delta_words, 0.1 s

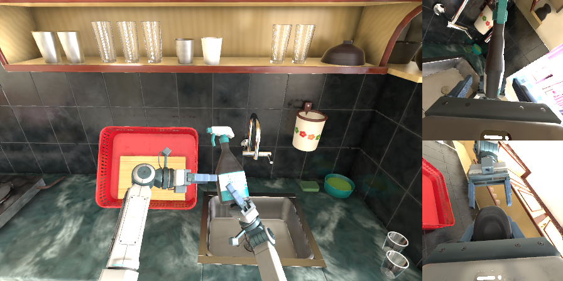R 50 501 562, -57 -70 42, 31 -66 -68, 58. L -9 469 571, 95 22 22, 31 -67 -68, 91. Head 2 29. Camera 960, 0 49 87, 100 0 0

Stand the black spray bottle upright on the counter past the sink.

R up 3 tipaway 1 close 7 L up 1 near 1 tipaway 0
